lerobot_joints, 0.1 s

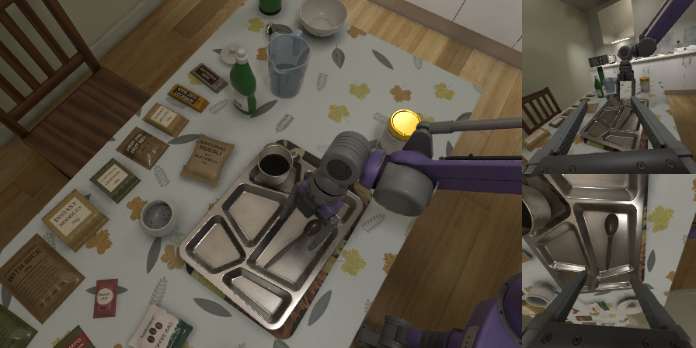R joints 9 19 129 21 79 -71, 461 -170 134, 15 32 -94, -86 51 4, 80. L joints 21 30 135 87 101 77, 470 123 285, 18 -98 -7, -98 -17 -11, 80. Torso joints 311. Camera 468 64 904, 13 -39 -91, -94 -34 1
{"right_j1.pos": 8.7, "right_j2.pos": 18.6, "right_j3.pos": 128.7, "right_j4.pos": 21.1, "right_j5.pos": 78.8, "right_j6.pos": -70.6, "right_grip.pos": 100, "left_j1.pos": 21.4, "left_j2.pos": 29.8, "left_j3.pos": 135.3, "left_j4.pos": 87.2, "left_j5.pos": 100.8, "left_j6.pos": 77.0, "left_grip.pos": 100, "t1.pos": 311.5}

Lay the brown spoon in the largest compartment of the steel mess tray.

{"right_j1.pos": 9.0, "right_j2.pos": 17.7, "right_j3.pos": 127.6, "right_j4.pos": 21.2, "right_j5.pos": 78.8, "right_j6.pos": -70.8, "right_grip.pos": 100, "left_j1.pos": 21.4, "left_j2.pos": 29.8, "left_j3.pos": 135.3, "left_j4.pos": 87.1, "left_j5.pos": 100.8, "left_j6.pos": 77.0, "left_grip.pos": 100, "t1.pos": 311.4}
